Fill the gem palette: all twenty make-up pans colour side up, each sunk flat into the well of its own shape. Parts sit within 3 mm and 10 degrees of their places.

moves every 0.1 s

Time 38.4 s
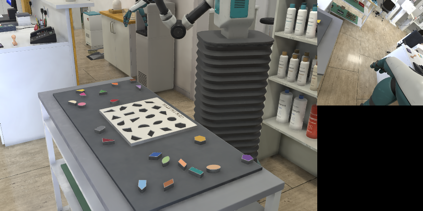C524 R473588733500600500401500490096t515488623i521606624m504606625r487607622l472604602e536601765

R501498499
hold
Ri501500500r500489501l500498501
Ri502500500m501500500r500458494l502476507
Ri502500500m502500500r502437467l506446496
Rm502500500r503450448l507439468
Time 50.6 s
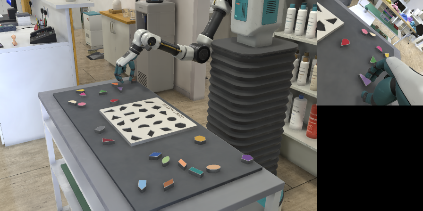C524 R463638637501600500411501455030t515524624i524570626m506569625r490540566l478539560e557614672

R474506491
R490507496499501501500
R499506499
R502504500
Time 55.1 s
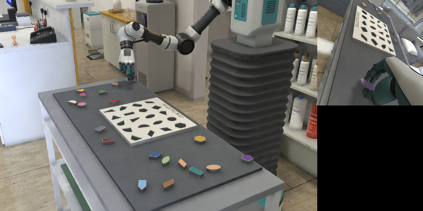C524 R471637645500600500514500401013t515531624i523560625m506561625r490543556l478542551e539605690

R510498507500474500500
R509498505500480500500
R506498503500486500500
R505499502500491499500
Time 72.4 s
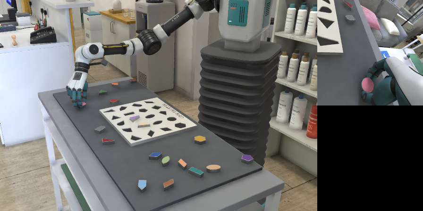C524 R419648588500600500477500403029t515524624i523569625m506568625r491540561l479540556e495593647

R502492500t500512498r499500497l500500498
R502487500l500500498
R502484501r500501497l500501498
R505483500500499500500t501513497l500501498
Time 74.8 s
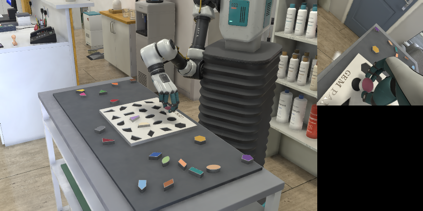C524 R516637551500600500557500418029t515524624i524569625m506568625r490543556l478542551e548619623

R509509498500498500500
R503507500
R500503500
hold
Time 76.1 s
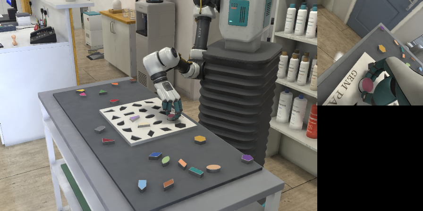C524 R518645551500600500558500419029t515524624i524569625m506568625r490543556l478542551e551620625

R501502500
hold
R501499500
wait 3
R501498500t500510498i499495499m500494498
R501497500t500503500i500498500m500498500
R501496500t500499500i500501500m500501500
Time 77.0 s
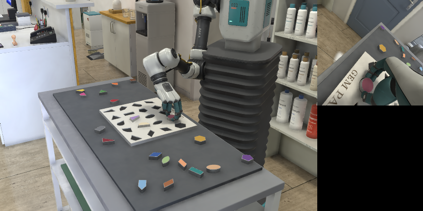C524 R518645551500600500558500419030t515523624i524569625m506568625r490543556l478542551e551620625

R501495500t500497500i500503500m500503500
R501491500t500497500i500504500m500504500
R501487501
R496484504500501500500i500502500m500503500r500498502l500499501
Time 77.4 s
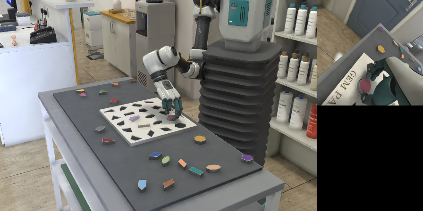C524 R518643551500600500558500419037t515520624i524573625m506572625r490543556l478542551e551620624

R490485509500503500500t500501500i500499500m500501500r500498506l501498505
R480487516500506500500t500501500i500499500r500500505l500499504
R470491523500509500500r500500503l500500504
R459493530500512500500r500500502l500499504
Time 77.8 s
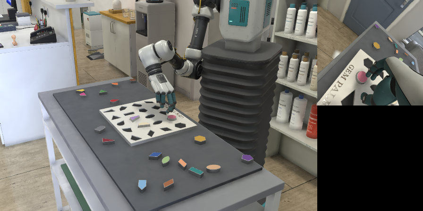C524 R510638557500600500552500414037t515521624i524572625m506573625r490541561l478540555e542621631

R452494536500514500500r500500502l501499504
R448493539500515500500r500500502l501499503
R448493539500515500500r500500502
R448493539500515500500r500500502
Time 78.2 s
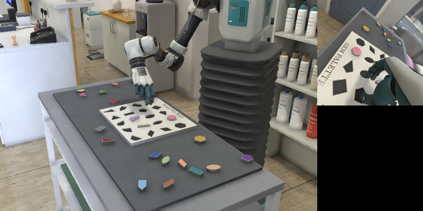C524 R489636572500600500533500406036t515521624i524572625m506573625r490541564l479539559e519615656

R449494538500515500500
R448495539500516500500r500500501
R448496539500515501500r500499501
R447498539500515501500
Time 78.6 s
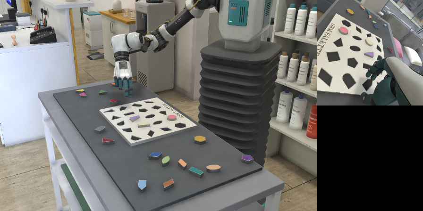C524 R469635588500600500513500401036t515521624i524572625m506573625r490541565l479539559e502596680

R447498538500515501500
R447499538500516500500
R448500538500515500500
R447501538500515501500
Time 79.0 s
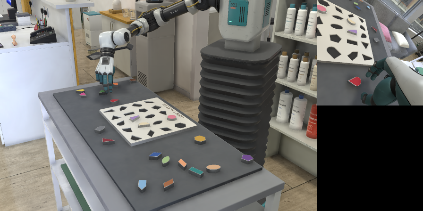C524 R447635604501600500491500400036t515521624i524572625m506573625r490540566l479539559e494574692

R447501538500515501500
R448501538500515501500
R449501538500515500500
R454501535500514500500
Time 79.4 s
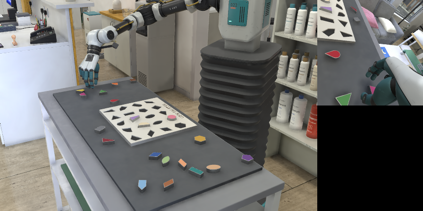C524 R425636619500600500471500404036t515521624i524572625m506573625r490540566l479539559e492568692

R462503529501512500500
R472505521501509501500
R482506514501506501500
R491508507
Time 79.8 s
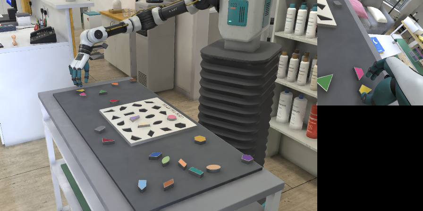C524 R412638629500600500458500409036t515521624i524572625m506573625r490540566l479539559e491574687

R498508502
R502505499
hold
R502499500
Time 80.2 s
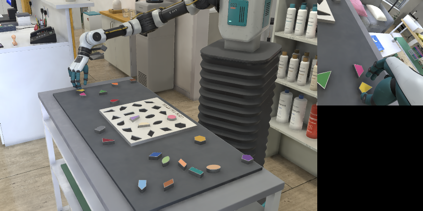C524 R412641629500600500458500409036t515521624i524572625m506573625r490540566l479539559e492577685

hold
hold
R502503500
R502508500
R502512500
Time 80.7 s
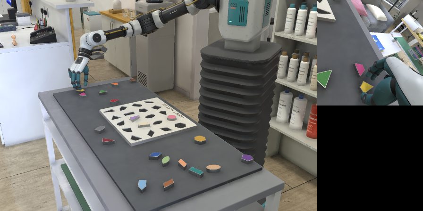C524 R412643629500600501458500409036t515521624i524572625m506573625r490540566l479539559e492579684

R501511500t500505500i500495500m500495500
R501509500
R502504500t500505500i500495500m500495500
R502501500t500504500i500495500m500495500
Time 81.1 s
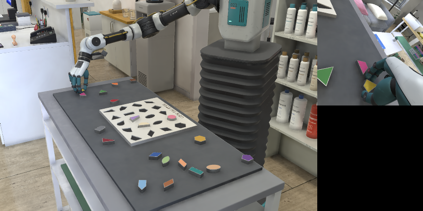C524 R412648629500600500458500409027t515526624i524567625m506568625r490540566l479539559e493582681

Rt500504500m500495500
Rt500503499i500499499m500498499
Rt501507498i499498499m500497498r500500498l500501499
Rt501512497i499496499m500495498r500500497l501500497
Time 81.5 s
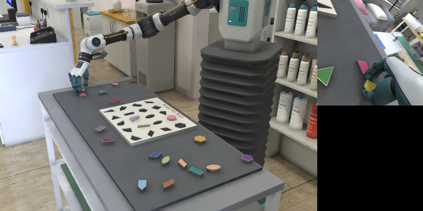C524 R412648629500600501458500409022t515528624i524565625m506566625r490540565l479539559e493582681

Rt501512497i499495499r500500497l501500497
Ri499494499m500494498r500500497l501501497
R502496500t500512497m499493498r500500497l501501498
R502493500499500500500r500500497l500500498
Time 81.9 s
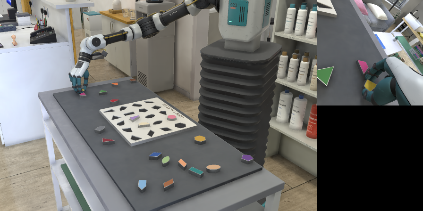C524 R412648629500600501458500409020t515529624i523564625m507566625r490540561l479540555e493582681

R502488500t501513497i500494499r500500497l500500498
R501484500i500494498l500500498
R504482499500498500500r500501497l500501498
R510483498500495500500
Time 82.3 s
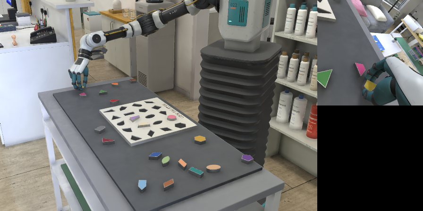C524 R412643629500600500458500409020t515529624i524564625m506566625r490540558l479540553e492578684

R519485496500489500500
R530488494500481500500t501513496m500493497r500501499l500501499
R541490492500474500500
R551492490500467500500
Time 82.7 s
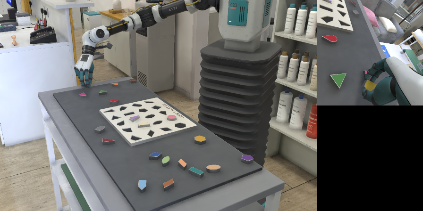C524 R422639627500600500481500402020t515529624i524564625m506566625r490541557l478541551e491569691

R557492488500463500500r500502499
R560492487500461500500
R560493487500461499500
R559493488500461499500
